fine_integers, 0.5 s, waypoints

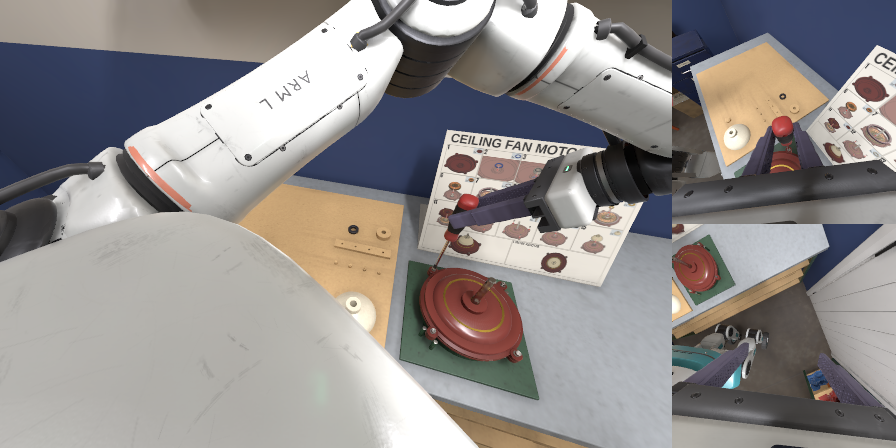R 271 -380 430, 0 0 -100, 0 -100 0, 128. L 498 154 225, -9 66 -75, 99 13 0, 33. Base. Head 49 46. Camera 122 61 527, 45 53 -72, 76 -65 0
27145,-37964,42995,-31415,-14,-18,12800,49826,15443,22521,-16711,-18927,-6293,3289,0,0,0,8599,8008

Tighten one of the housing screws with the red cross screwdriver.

27213,-37941,42988,-31415,-15,-8,12800,49816,15616,22243,-17852,-20269,-4914,0,-4,1,0,8578,8006
